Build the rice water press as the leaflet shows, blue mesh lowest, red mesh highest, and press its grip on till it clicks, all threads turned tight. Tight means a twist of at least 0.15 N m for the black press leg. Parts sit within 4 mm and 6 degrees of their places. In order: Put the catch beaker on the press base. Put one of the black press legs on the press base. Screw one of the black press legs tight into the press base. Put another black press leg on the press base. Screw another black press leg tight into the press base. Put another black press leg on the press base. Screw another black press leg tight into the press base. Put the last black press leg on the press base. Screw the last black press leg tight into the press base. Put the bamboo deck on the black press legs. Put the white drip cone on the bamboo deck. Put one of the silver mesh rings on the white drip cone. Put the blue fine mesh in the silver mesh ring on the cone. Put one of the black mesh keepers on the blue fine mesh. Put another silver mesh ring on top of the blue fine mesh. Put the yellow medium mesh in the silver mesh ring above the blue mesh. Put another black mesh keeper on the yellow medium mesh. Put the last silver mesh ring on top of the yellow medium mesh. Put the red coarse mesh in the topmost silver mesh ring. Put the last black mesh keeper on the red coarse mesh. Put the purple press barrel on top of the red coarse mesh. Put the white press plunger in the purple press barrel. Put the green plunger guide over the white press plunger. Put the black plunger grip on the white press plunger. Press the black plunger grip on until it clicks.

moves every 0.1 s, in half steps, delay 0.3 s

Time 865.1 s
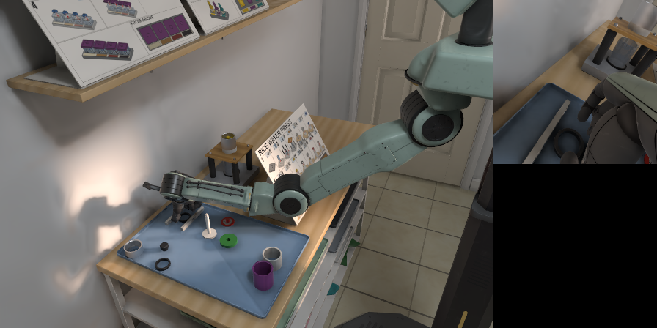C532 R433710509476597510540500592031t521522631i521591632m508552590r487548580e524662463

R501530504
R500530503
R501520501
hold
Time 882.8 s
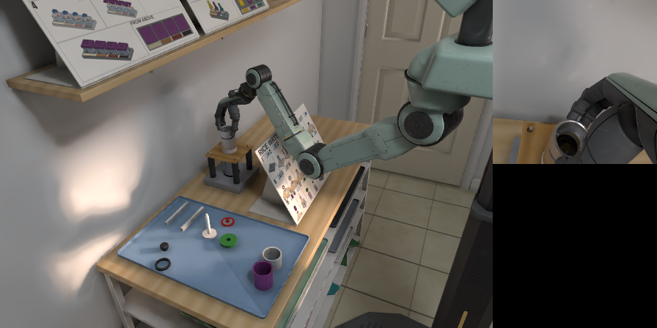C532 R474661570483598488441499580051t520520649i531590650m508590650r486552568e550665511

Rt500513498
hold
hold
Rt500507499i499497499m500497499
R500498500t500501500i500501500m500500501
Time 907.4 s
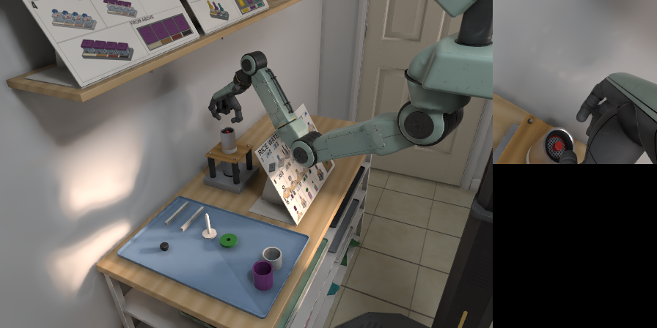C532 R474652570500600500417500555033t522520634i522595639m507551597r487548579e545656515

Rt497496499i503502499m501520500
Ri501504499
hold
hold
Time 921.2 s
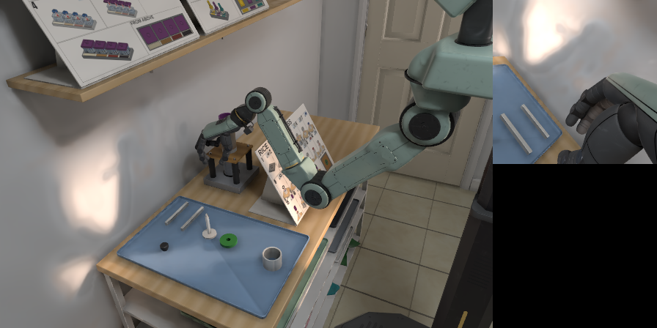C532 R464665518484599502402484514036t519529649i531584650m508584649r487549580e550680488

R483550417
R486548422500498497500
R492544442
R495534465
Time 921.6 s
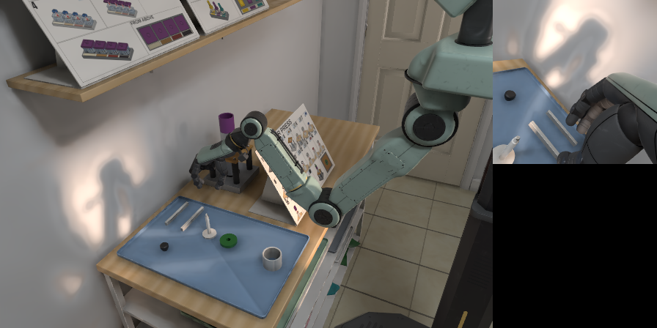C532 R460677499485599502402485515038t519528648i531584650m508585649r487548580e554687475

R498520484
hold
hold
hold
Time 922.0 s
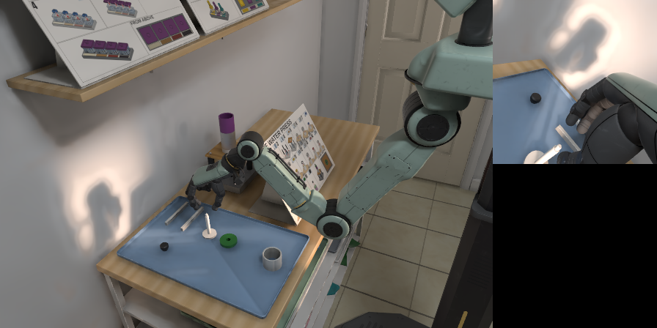C532 R458686486486599502402486515038t519527648i531584650m508585649r487548580e558691467

R501512501t500503500i500497500m500497500
R503526503t500505500i500496500m500496500
R503538503i500496500m500496500
R501544501t500504500i500496500m500496500
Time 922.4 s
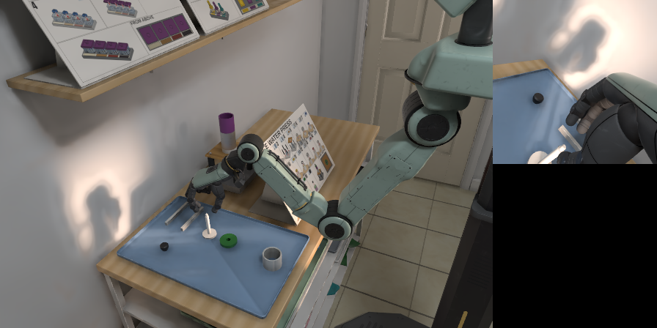C532 R458687485486599502402486514038t519528648i531584650m508585649r487548580e559691467

R500538500t500503500i500496500m500496500
R500526500t500503500i500496500m500496500
R500514500t500503500i500495500m500496500
Rt500503500i500495500m500496500
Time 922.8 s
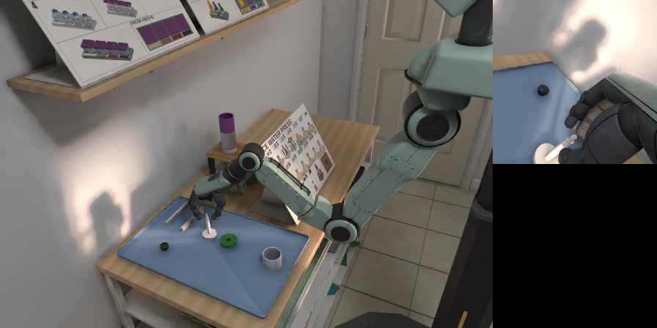C532 R458696486486599502402486514027t520533648i531579650m508579650r487548580e563693466

Rt500503500i500495500m500496500
Rt500504500i500495500m500496500
Rt500504500i500495500m500496500
Rt500504500i500495500m500496500
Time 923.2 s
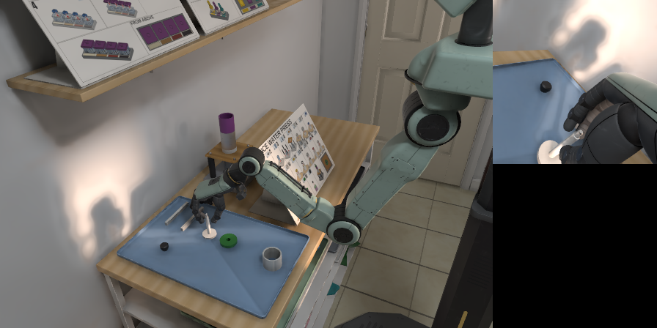C532 R458699486486599502402486514018t520536648i531573650m508574650r487548580e565694465

Rt500504500i500495500m500495500
Rt499504500i500495500m500495500
Rt499504500i500495500m500495500
Rt499500500i499499500m500500499
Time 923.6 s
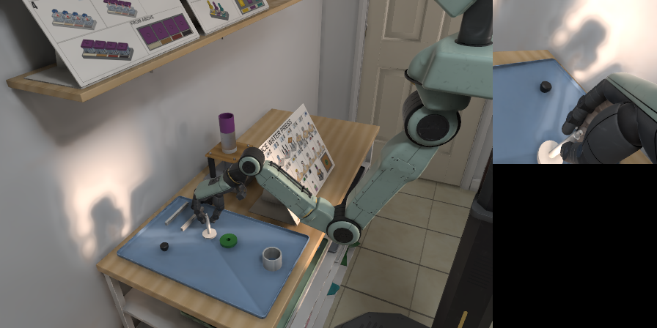C532 R458699486486599502402486514008t520541648i531567650m508569650r487548580e565694465

Rt501504499i499499499m500499499r500500499
Rt501507497i499498498m500497498r500500496
Rt501506498m500497499
Rt500504499i500497499r500500496
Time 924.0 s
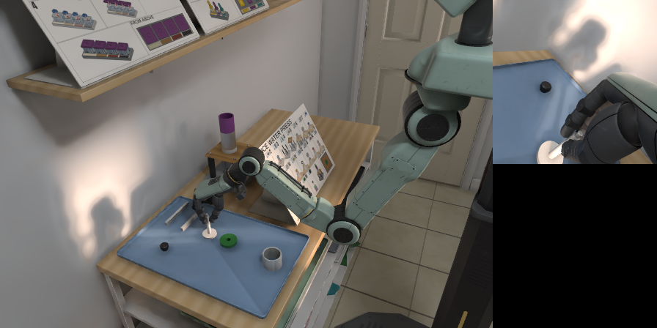C532 R458698486486599502402486514003t519543649i531564650m508567650r487548580e565694465

R500494500r500500497
R500488500r500500497
R500482500i499498500r500501497
R500482500
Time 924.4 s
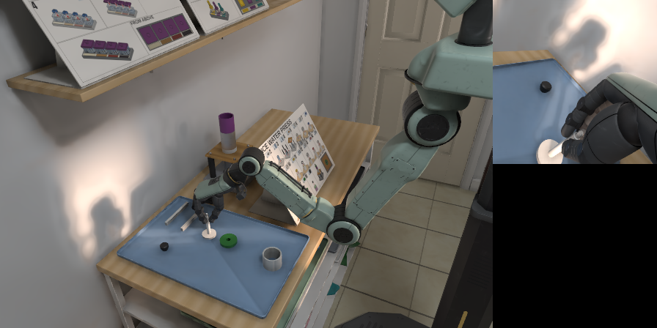C532 R458699486486599502402486514002t520544648i531564649m508566650r487549575e565694465

R500488500
Rt500505499m500497499r500501499
hold
hold
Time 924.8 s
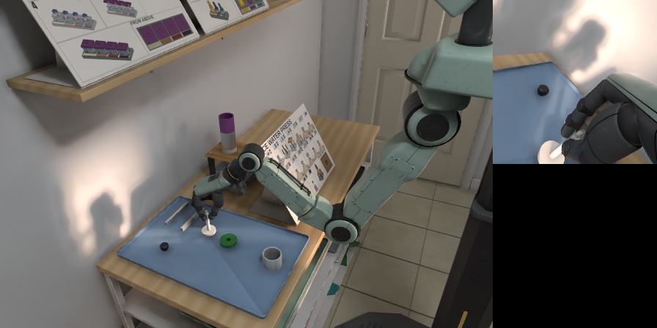C532 R458695486486599502402486514002t520544648i531563650m508566650r487549572e563694466

R502472510500502500500
R502442521500504500500
R503424540500506503500
R504420557500510503500
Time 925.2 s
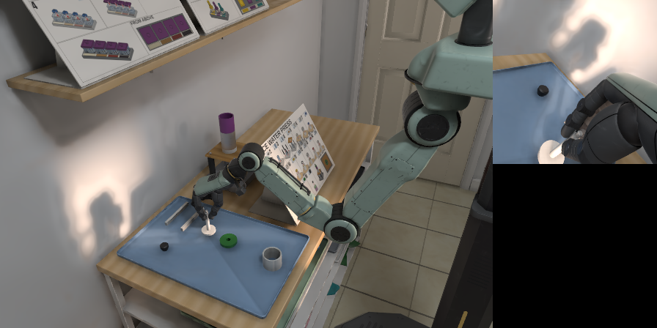C532 R458694486486599502402486515002t520544649i531563650m508566650r487550571e563693466

R504420568500512503500
R502420572500512503500
R502420572503510503500
R502422572503510503500
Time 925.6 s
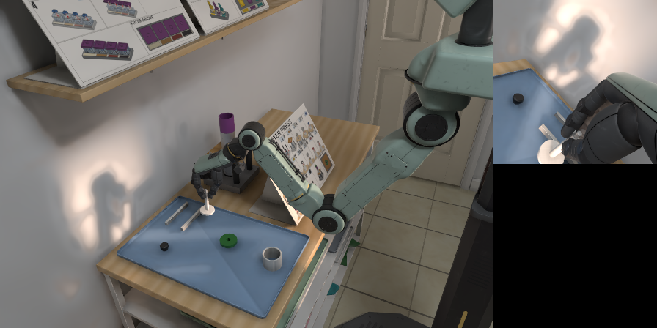C532 R459677496484599503403484521002t520544649i531563650m508566650r487550571e555688471

R502422572500512503500
R502422572500510503500
R502422572503508503500
R505422572503508503500
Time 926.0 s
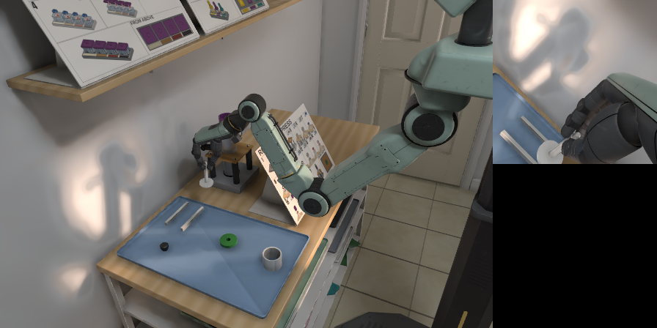C532 R459660512482598505406482528002t520544649i531563650m508566650r487550571e546680482

R508424572501508501500
R511426575500508500500
R518430579
R522436583500504497500
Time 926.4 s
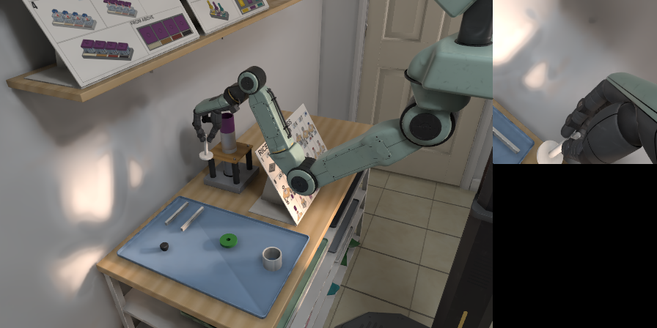C532 R460643529481598507408480534002t520544649i531563650m508566650r487550571e539668494

R527448587
R532458590500502497500t501506498m499496499r500500499
R539476591499502496500t501507498r500501498
R541490587499502496500i499497499m500496498r500501497
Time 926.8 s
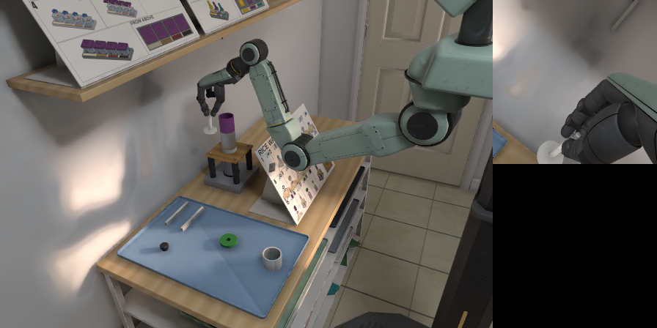C532 R464628546483598507409481538002t520544649i531563650m508566650r487550571e536654507

R533504569499502496500t500507498
R522514546
R510512521
R501504504t500506498i500497499
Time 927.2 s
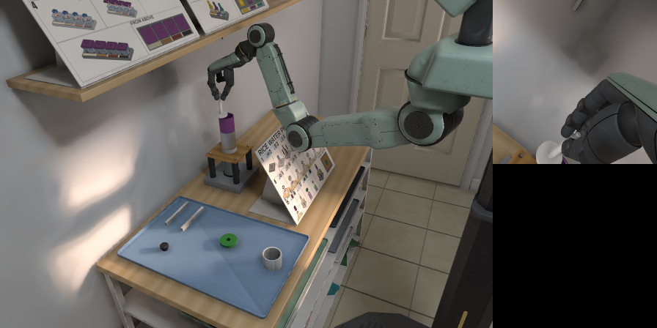C532 R472624566486599506409485539001t520544649i531564650m508565650r487551569e541644520

Rt500504499i500498499m499497499r500500501
hold
R500502500r500499502
R501508499499500499500m500498499
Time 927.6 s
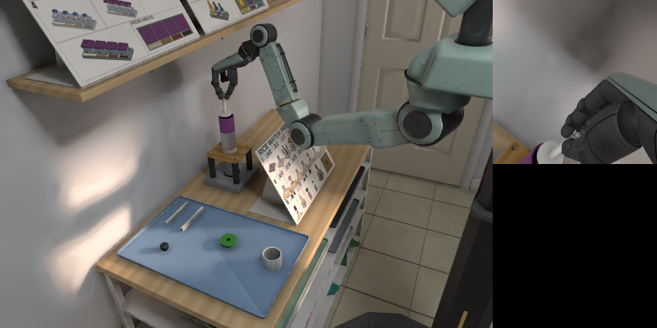C532 R474626570487599505409486539001t520544648i531563650m508566650r487551568e544644523

R504516496497500497500
R503524497
R501532499
R500536500
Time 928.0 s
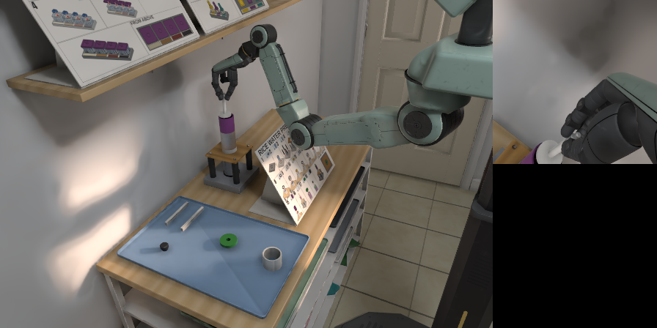C532 R474627570487599505409487540001t520544649i531563650m508566650r487550570e544644523

R500538500
R500536500
R500532500
R501524501
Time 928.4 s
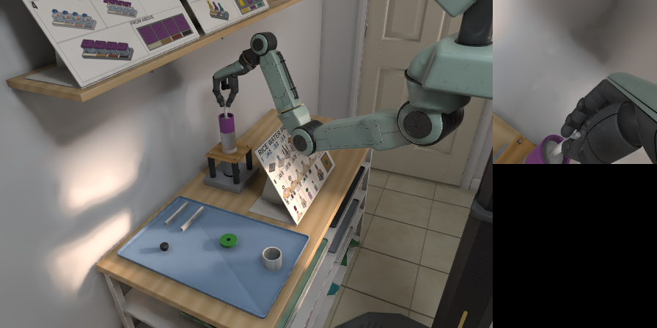C532 R475634570488599504409487540001t520544649i531564650m508566650r487550570e545649521

R501516501
R500508500
hold
hold
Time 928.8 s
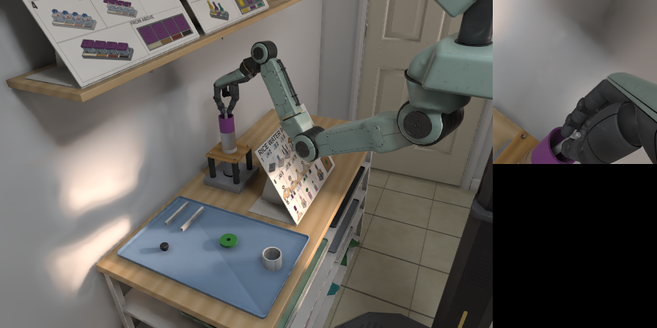C532 R475640570488599504409487540001t520544649i531563650m508566650r487550570e547653519

Rt500502499i500499499m500499499
R500500500t500499500i500499500m500499500
R500498500i500501500m500501500
R500496500t500499500
R500492500t500499500i500502500m500502500
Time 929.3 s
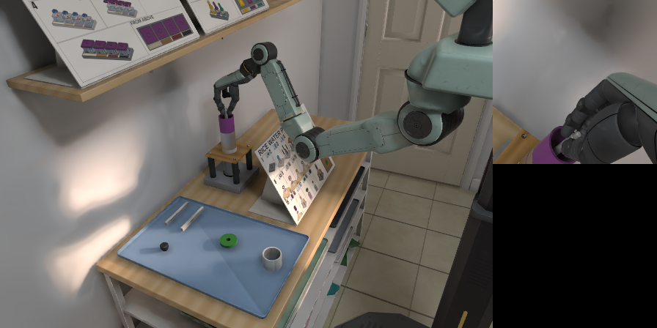C532 R475641570488599504409487540001t520544649i531564650m508566650r487550570e548654519

R500486500t500499500i500502500
R501472499t500495500i500506500m500506500
R501458499t500492500i500511500m500508500r500499505
R500456500t500492500i500511500m500509500r500499506
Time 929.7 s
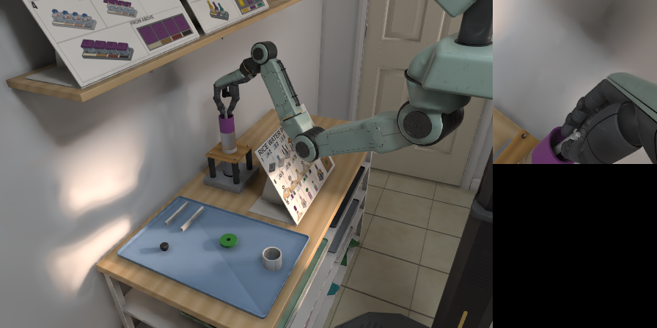C532 R475640570488599504409487540004t520543649i531565650m508567650r487550570e547653519

R500466500t500496500r500499507
R500480500r500499505
hold
Ri499500500
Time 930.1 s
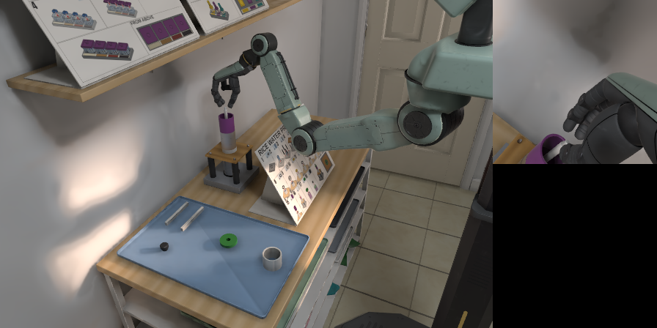C532 R475632570488599504409487540020t520536649i531575650m508575650r487549574e545648521

Rr500500501
R500498497t500498500i500502500m500502500
R500496475500498503500t500495500i500505500m500505500
R498498448499498507500t500492500i500508500m500508500
R492514425497502509500t500490500i500510500m500510500
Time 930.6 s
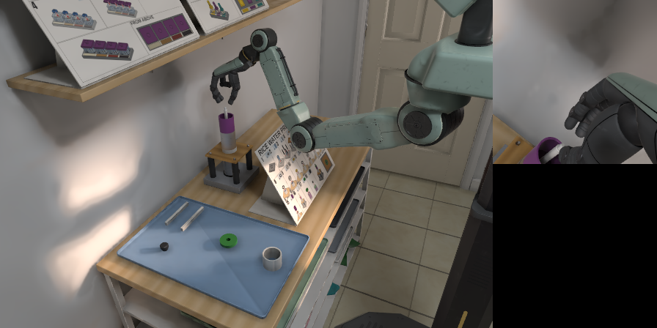C532 R475630570488599504409487540024t520534649i530578650m508578650r487548579e545646522

R488532412494506509500t500489500i500511500m500511500
R488548412493510507500t500488500i500511500m500511500
R486558417493514504500t500488500i500511500m500511500
R488564421494514503500t500489500i500511500m500511500
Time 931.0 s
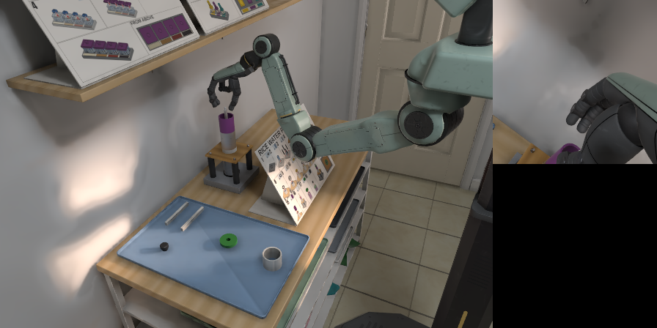C532 R474632557483598503410483540043t520525649i531588650m508588650r487548580e544652517

R489566422494514503500t500492500i500508500
R489568425493516502500
R491570427493516502500
R493570427494516500500
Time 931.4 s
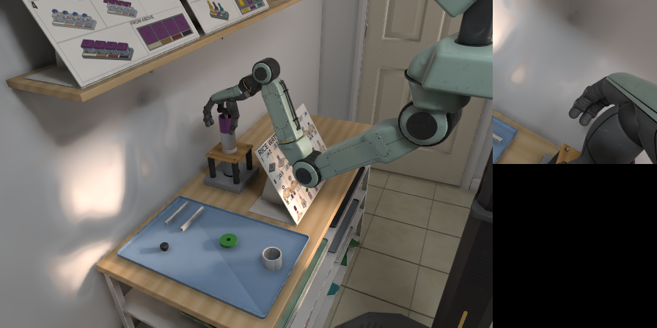C532 R471645539479598501416481550072t520511649i531602650m508602650r487548580e545667503

R495570428493516499500
R496570427492516500500
R498572428492514500500
R500570425491514497500
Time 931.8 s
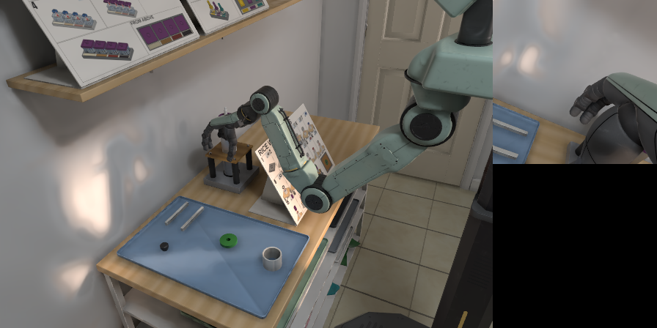C532 R469660522478597499423483562077t520508649i531604650m508604650r487548580e549680486

R503570425491514497500
R505568426490512499500
R507566426490512499500
R512566425490512499500
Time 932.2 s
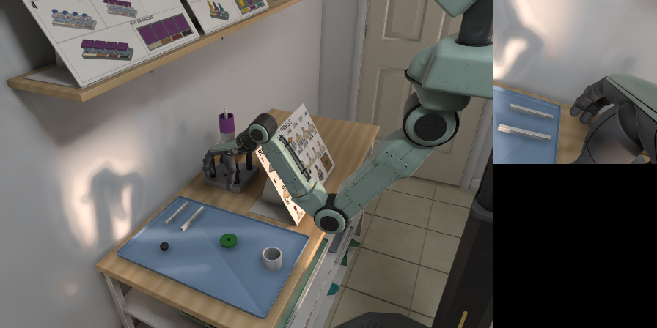C532 R469676506478597496431488571077t520508649i531604650m508604650r487548580e557689472

R513566423490510499500
R516562426489506497500
R517560433489504497500
R515552453493502499500
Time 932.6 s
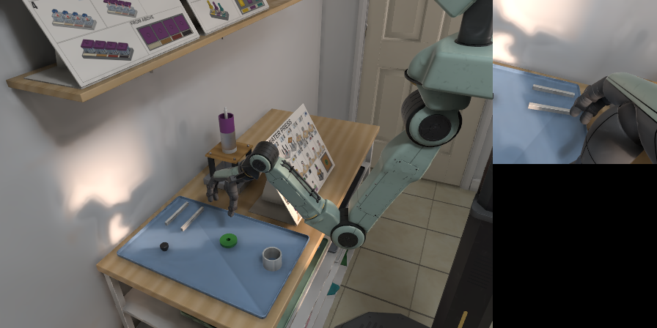C532 R471691489478597491438494578077t520508649i531604650m508604650r487548580e567695462

R510542473496500499500
R504524487
hold
hold
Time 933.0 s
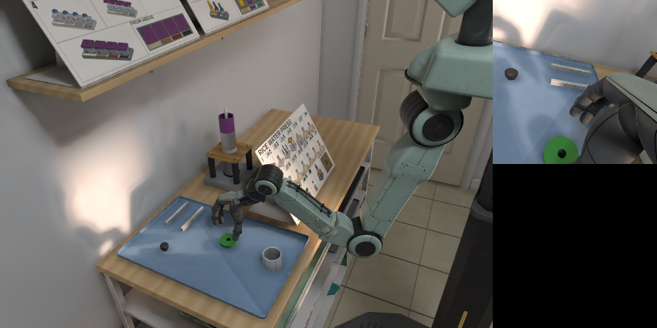C532 R474703476479597486440499580077t520508649i531604650m508604650r487548580e577699456

hold
hold
R500518500t500503500i500498500m500498500
R500534500t500507500i500495500m500495500
R501536501t500506500
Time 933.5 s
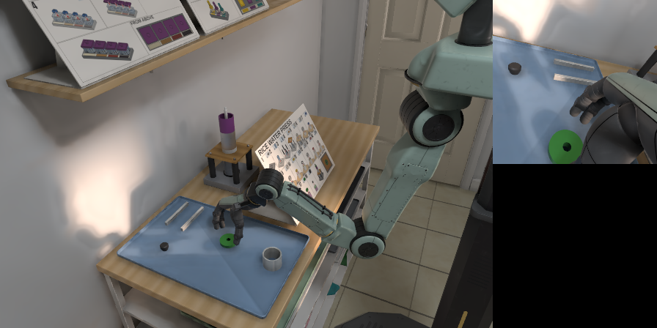C532 R475705475479597485440500580077t520508649i531604650m508604650r487548580e579700456

R501528501t500505500i500495500m500495500
R500516500t500504500i500495500m500495500
Ri500495500m500495500
Rt500503500i500495500m500495500
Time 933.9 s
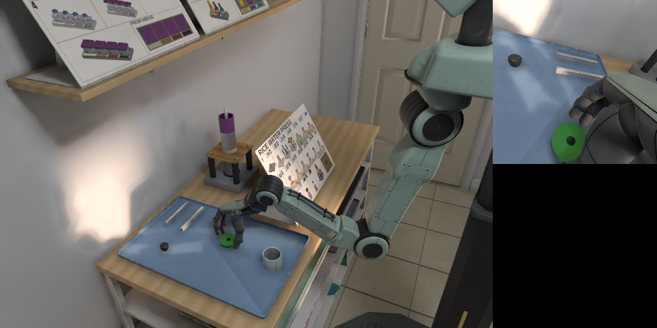C532 R475711475480597485440500580067t520514649i531600650m508600650r487548580e582701455

Rt500504500i500495500m500495500
Ri500495500m500495500
Rt500504500i500495500m500495500
Rt500499500i500499500m500495500
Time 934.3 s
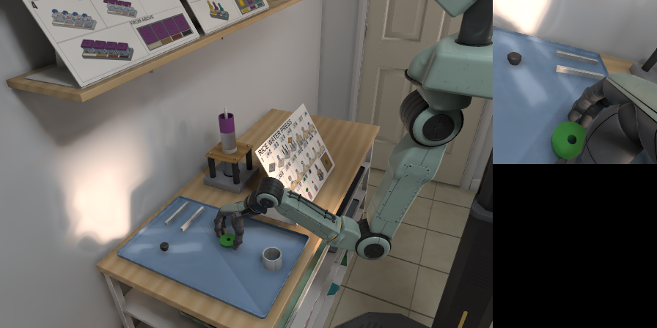C532 R475712475479597485440499580058t520518649i531594650m508596650r487548580e583701455

Rm500495500
R501496499i500501500m500494500
R501490499m500494500
R500484500t500503500i500498500m500500499
R500482500t500508499i500496499m500499499r500500498
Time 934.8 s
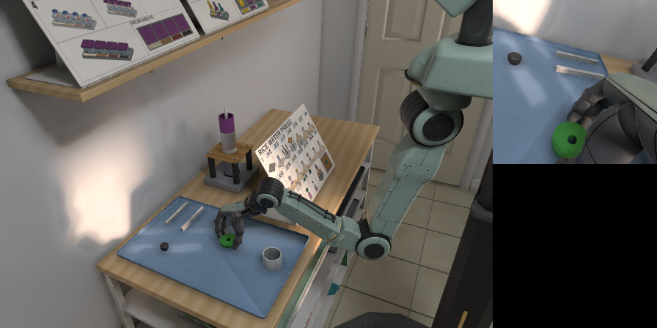C532 R475712475479597485440499580054t520518649i531591650m508592650r487548580e583701455

R500486500t500512499i499495499m500498499r500500496
Rt500511499i499495499m500495499
Rt501511499i499494500m500494499r500500496
Rr500500497
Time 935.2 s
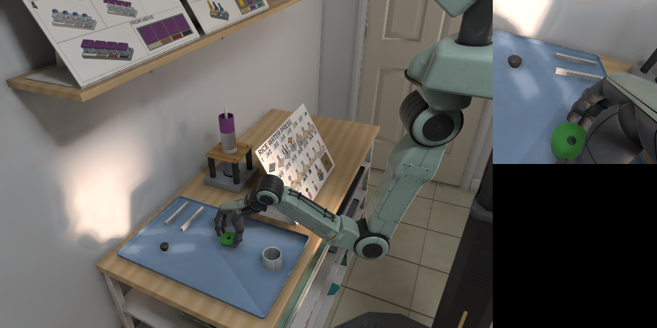C532 R475710475479597485440500580053t520518649i531590650m508591650r487548579e581701455

R500496503r500500497
R500474514r500501497
R498448528501502501500
R496430547504502504500t500511499r500501497
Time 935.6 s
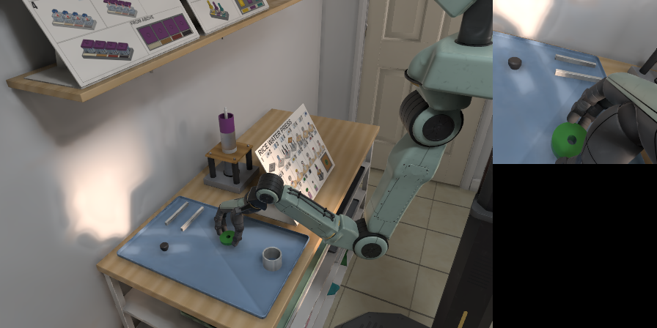C532 R475709475479597485440500580051t520520649i530589650m508590650r487549574e581700455

R494422564507500504500
R492420571507500504500i500495499r500501497
R490420571507500504500
R487422571507500504500
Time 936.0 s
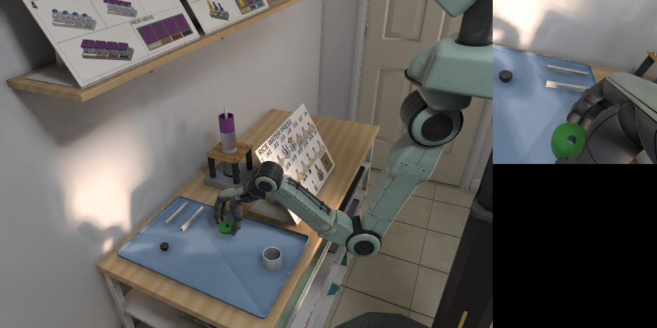C532 R474699481478596486441498581051t520520649i531589650m508590650r487550571e575699458

R485422572507500504500r500501499
R484422571507500504500
R484420571506500506500
R483420570504500504500
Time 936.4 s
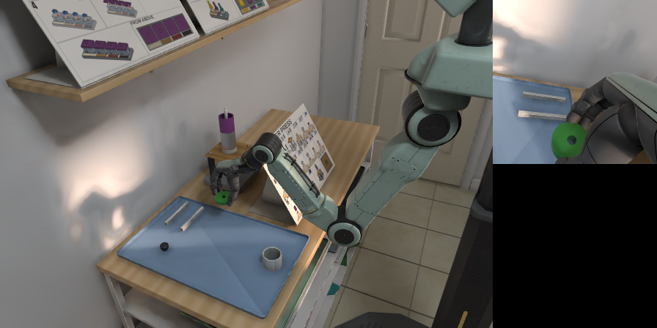C532 R472681497474596491441492580051t519520649i531589650m508590650r487550568e563694465

R483420570506500503500
R483422570
R483422572503500503500
R485422575
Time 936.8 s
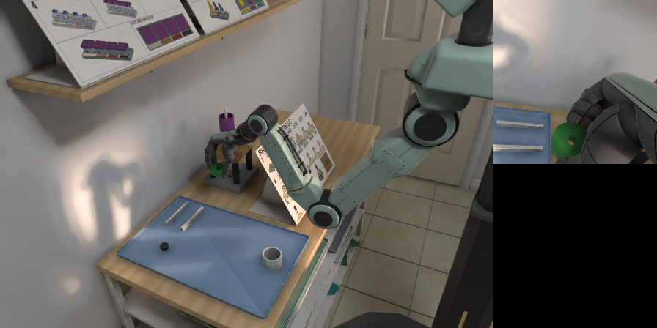C532 R468664513471596495441487580051t519520649i531589650m508590650r487551567e551685476

R488426578500500500500
R495432582499498499500
R503438589494500497500
R514450595493500496500
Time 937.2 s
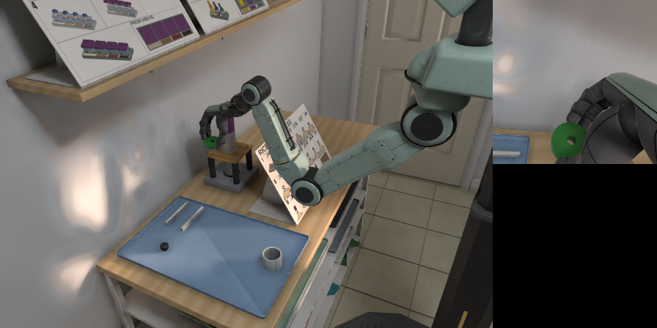C532 R464646529471595496441485579051t519520649i531589650m508590650r487551567e540671489

R523462597491500494500
R532478599490502493500
R538490593490502493500
R535500573493502496500
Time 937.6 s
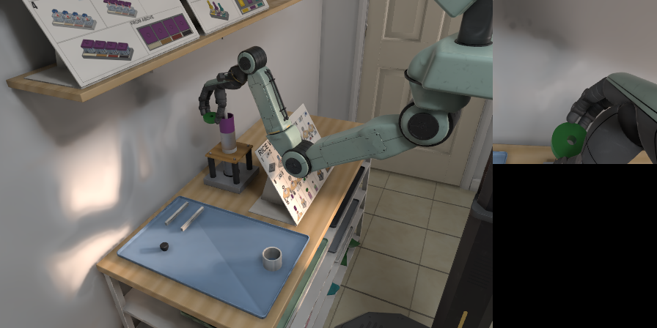C532 R464633549474596492440490579051t519520649i531589650m508590650r487551567e537656505

R526506551497502497500
R513504524499502499500t502511499
hold
R499500499
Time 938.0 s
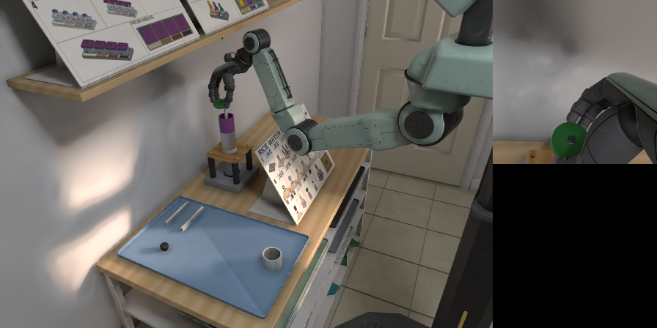C532 R472630568479597485440499580051t519520649i531589650m508590650r487551567e541646519

hold
R501502499
R503506497500500506500
R503510497499500510500
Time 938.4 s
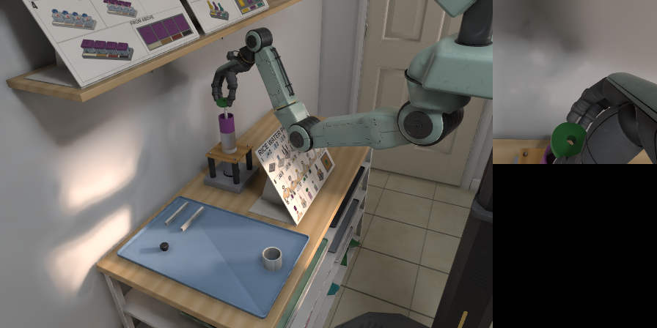C532 R474631571479597484440500580051t520520649i531589650m508590650r487551567e543645521

R504514499499500507500
R503518500
R500528500
R499534499
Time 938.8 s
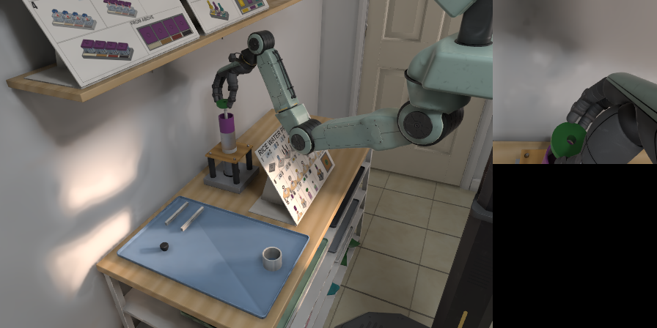C532 R474632571476596484441498580051t520520649i531589650m508590650r487551567e544648520

R500536500
R500530500t500511499
R501524501
R501516501
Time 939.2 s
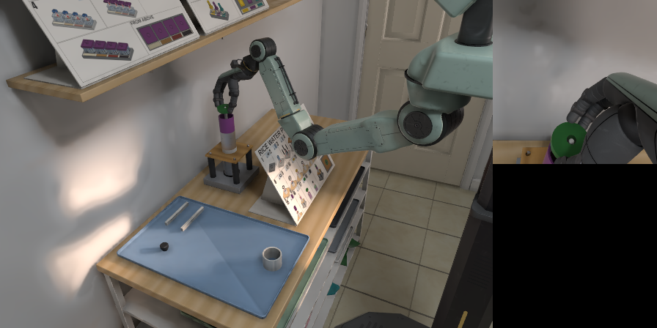C532 R474638571475595484441498580051t520520649i531589650m508590650r487551567e546652519

hold
R500504500
R500504500
hold
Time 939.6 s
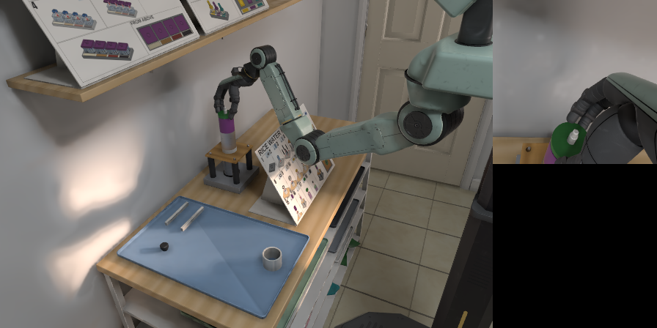C532 R474643571475595484441498580051t520520649i531589650m508590650r487551567e548656517

Rt500508499i499496499m500496499
R500502500t500503500i500499500m500499500
R500500500t500499500i500501500m500501500
hold
R500498500t500499500i500501500m500501500
R500494500t500499500i500501500m500501500
R499486499t500497500i500503500m500503500
R499468499t500494500i500507500m500507500r500499503
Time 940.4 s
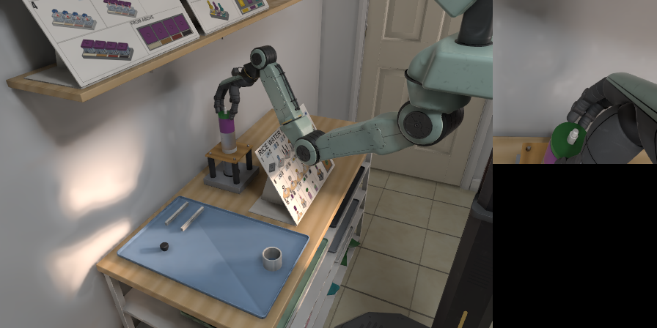C532 R474644571475595484441498580054t520518649i531591650m508591650r487551567e548656517

R500452500i500508500m500507500r500497507
R500450500t499497500i500505500r500497508
R501460499r500498507
R500478500t500501500r500500505
